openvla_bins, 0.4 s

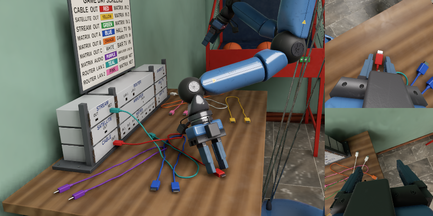R 240 -344 1687, -46 73 51, 47 -29 84, 94. L 148 160 882, 30 94 -16, -86 20 -47, 32. Base. Camera 446, -6 -95 -30

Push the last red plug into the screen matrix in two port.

128 128 128 128 128 128 255 128 128 128 128 128 128 0 128 128 128
